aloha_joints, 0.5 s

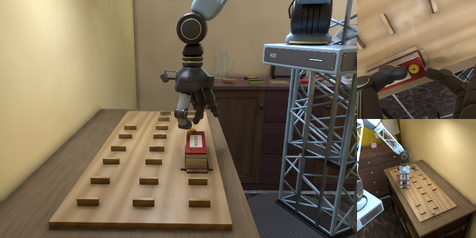R joints -42 46 -38 118 52 34 110, 613 107 91, -1 0 -100, -80 -60 1, 33, tips 0 -29 158, 30 121 161, 0 27 160, -30 121 161. Torso joints 574. Base. Camera 1015 879 367, -40 -87 -28, -91 42 0
[-0.730, 0.806, -0.665, 2.066, 0.906, 0.597, 1.916, 0.22, 0.000, -0.029, 0.158, 0.030, 0.121, 0.161, 0.000, 0.027, 0.160, -0.030, 0.121, 0.161, 0.574, 0.000, 0.000, 0.000]

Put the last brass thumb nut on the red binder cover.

[-0.549, 0.709, -0.651, 2.180, 0.865, 0.544, 1.580, 0.22, 0.000, -0.029, 0.158, 0.030, 0.125, 0.157, 0.000, 0.027, 0.160, -0.030, 0.125, 0.157, 0.573, 0.000, 0.000, 0.000]
